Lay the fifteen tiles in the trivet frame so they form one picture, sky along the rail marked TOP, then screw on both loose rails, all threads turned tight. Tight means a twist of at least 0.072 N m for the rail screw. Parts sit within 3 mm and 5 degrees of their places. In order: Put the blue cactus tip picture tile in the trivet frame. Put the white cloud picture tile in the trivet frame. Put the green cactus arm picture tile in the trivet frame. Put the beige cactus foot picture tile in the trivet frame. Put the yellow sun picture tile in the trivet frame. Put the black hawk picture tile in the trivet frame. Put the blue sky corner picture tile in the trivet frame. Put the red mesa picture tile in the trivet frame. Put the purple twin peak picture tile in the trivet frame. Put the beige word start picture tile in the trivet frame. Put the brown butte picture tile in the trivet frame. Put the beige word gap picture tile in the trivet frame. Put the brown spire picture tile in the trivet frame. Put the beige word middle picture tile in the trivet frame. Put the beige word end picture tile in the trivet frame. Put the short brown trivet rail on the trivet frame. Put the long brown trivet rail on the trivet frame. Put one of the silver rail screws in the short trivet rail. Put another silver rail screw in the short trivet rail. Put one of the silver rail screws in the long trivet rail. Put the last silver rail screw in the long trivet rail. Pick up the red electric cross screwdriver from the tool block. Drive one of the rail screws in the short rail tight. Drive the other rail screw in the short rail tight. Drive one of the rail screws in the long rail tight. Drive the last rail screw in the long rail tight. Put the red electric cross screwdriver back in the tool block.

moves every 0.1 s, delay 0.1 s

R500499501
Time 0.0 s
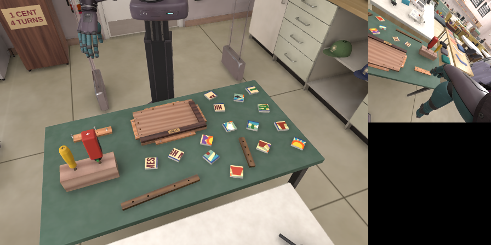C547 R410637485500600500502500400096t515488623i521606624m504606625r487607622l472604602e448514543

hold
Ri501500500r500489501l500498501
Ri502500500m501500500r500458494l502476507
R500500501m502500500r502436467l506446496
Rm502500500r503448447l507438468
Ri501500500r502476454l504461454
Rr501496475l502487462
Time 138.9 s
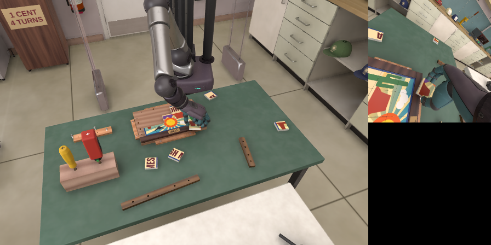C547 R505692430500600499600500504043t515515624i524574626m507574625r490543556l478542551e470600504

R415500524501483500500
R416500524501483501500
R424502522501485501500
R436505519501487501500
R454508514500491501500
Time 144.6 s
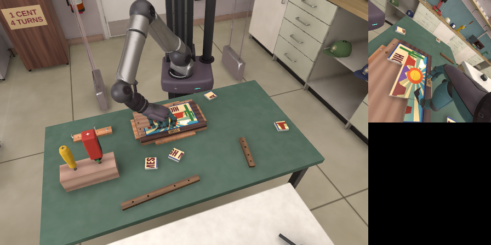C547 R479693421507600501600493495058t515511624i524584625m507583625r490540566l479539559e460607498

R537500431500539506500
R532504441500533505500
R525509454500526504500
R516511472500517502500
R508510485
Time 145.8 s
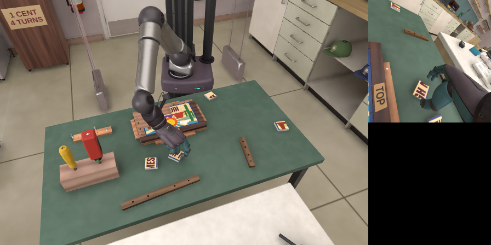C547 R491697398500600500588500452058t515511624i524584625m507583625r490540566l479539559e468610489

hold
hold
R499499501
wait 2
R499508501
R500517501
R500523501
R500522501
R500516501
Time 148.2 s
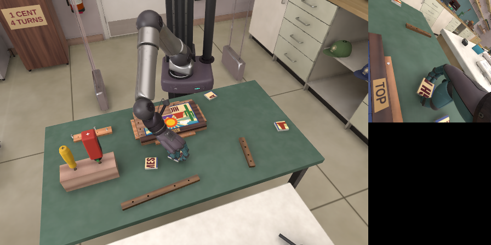C547 R491704398500600500588500452046t515515624i524576626m506575625r490540566l479539559e466612486

R499488501m500494498
R499476503500502500500t501516498i499492499m500492498r500500497l501501497
R497466511499511500500
R494464521500522500500r500500497l500500498
R491473530500533500500r500500497l500500498
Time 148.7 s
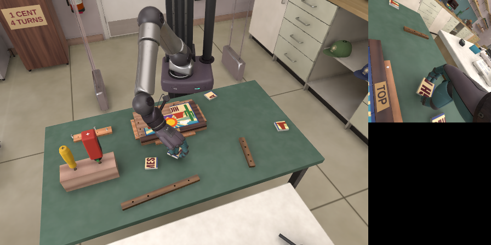C547 R490697400500600500584500445043t515517625i524575626m507575625r490540561l479540555e469607492

R489483536500540500500
R488493539500543500500r500501497l500501498
R487497540500545500500
R487499540500545500500
R487499540500545501500r499501499l500501499
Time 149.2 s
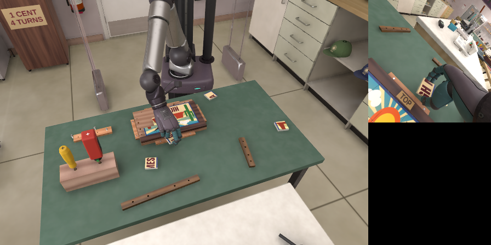C547 R486693414501600500543500410043t515517625i524575626m507575625r491541557l479541552e481595512

R487499539500543501500
R488499537500541501500
R489499534500538500500m499492498r500501499l500501499
R490499531500535500500
R490498529499533500500
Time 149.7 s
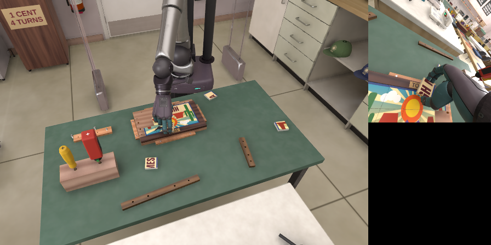C547 R482693428500600501491501400043t515517625i523575626m506575625r490542556l478542551e493591527

R491498528499533500500
R490499529499534500500
R489499530500536500500
R487499533500539500500
R486498535499542501500
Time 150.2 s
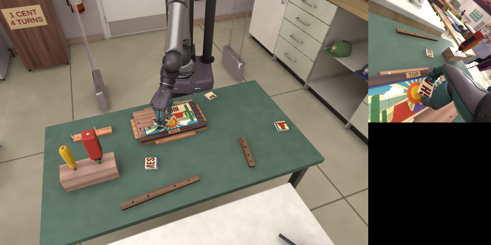C547 R479693439501600501449501414043t515517625i523575626m506575625r490542556l478542551e495590536

R486499537499545501500
R486500538499545501500
R487503537500544501500
R489505534500539500500
R492507524501528500500
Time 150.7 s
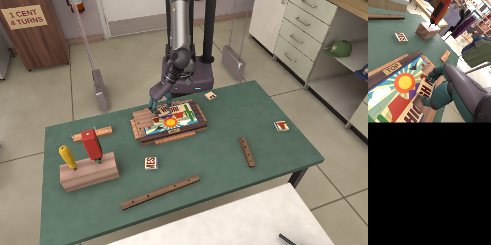C547 R474693453500600500411500455043t515517625i523575626m506575625r490542556l478542551e495590540

R495507514
R498505506
R499503502500503500500
hold
hold
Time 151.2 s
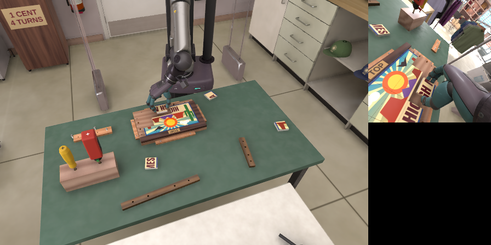C547 R473695456500600500405500468043t515517625i523575626m506575625r490542556l478542551e495590538

hold
hold
Rt500515497r500501500
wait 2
R499503500500499500500
R499507500
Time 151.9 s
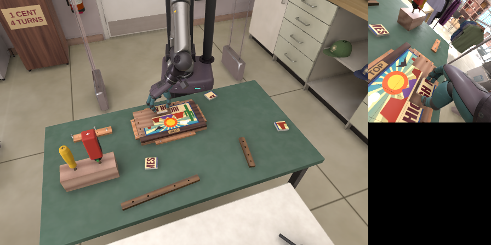C547 R473695456500600500405500469043t515517624i523575626m506575625r490543556l478542551e495590538

R499512500
R499514499500499500500
R500512498
R500508497
R501504497
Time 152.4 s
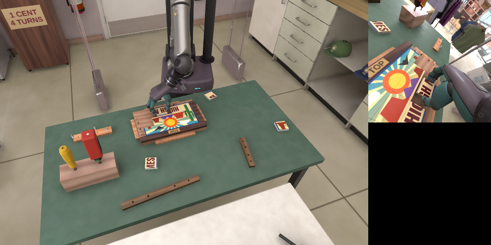C547 R473700456500600500405500467043t515516624i523575626m506575625r490543556l478542551e495590534

hold
hold
hold
hold
R499500500t500508499i500496499m500496499
R498500500t501500500i500500501m500499500
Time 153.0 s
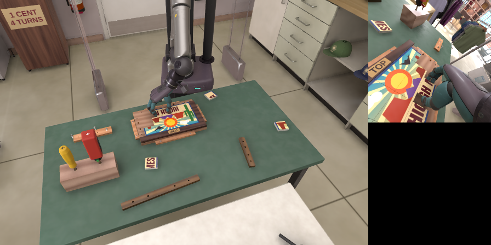C547 R473700455500600500406500467043t514516624i523575626m506575625r490543556l478542551e495590533

R497499500501500497500t500498500i500502500m500502500
R497498500502500494500t500496500i500505500m500505500
R498496500504501490500t500494500i500509499m500509500r500499502l500499501
R499495500505501487500i500510499m500507500r500500504l501498505
R503495501504501487500t500498500i500507500r500499504l500498503
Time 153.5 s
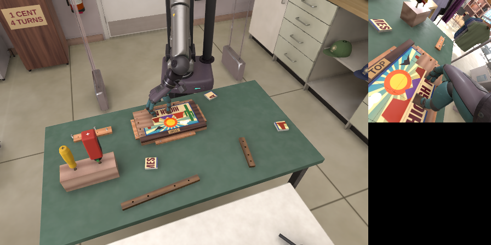C547 R473699455508600503406508468058t514510624i523583625m506582625r490543558l478541552e495590534

R506496502503501489500i500501500r500497504l501498505
R511497503r500497504l500499504
R514498505501500496500i500498500r500499504
R515499505r500501503
R514500505r500500502l501500502
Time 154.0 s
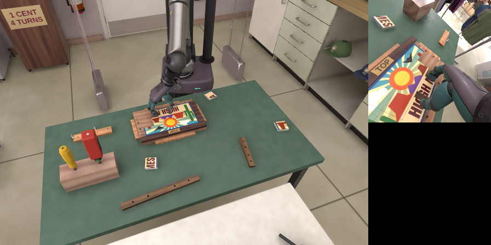C547 R477698456518598506407519469059t514510624i523584625m506584625r490540564l478539558e495590536

R510500504r500500502
R507500503
hold
R501499501t501500500
R496499499i500499500
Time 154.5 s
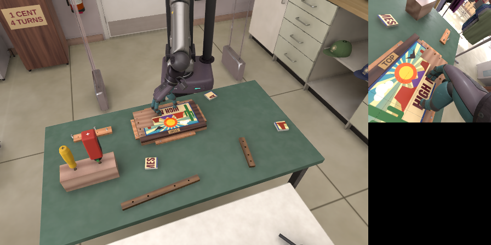C547 R480698457518598506407519469059t514510624i524584625m506584625r490540566l479539560e495590537

R492499498m501499500
R491496498
R494491498m500499500
R507485497499497503500
R523481496498492506500
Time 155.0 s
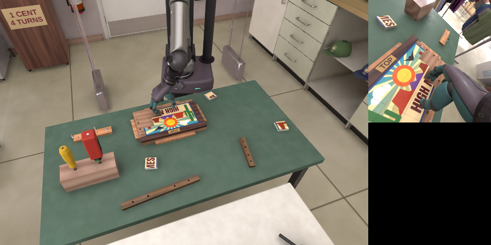C547 R478696456518598506407519468058t515510624i523583625m506583625r490540566l479539560e495590537

R546484494497486507500
R564490491497480506500
R577495489498476504500
R584498489498474502500
R586500489499473502500
